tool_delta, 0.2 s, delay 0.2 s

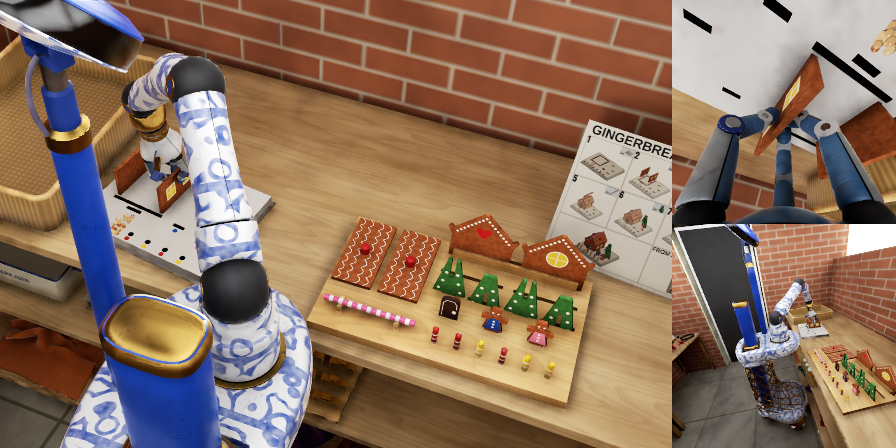R -313 1331 1425, 14 98 17, -88 5 48, 4, tips 0 -14 147, 4 5 146, -9 5 145. Base. Camera 2216, 2 72 70, 100 -3 0

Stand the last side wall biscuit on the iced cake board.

R501500504500500500504t500497500i502501500m498502500
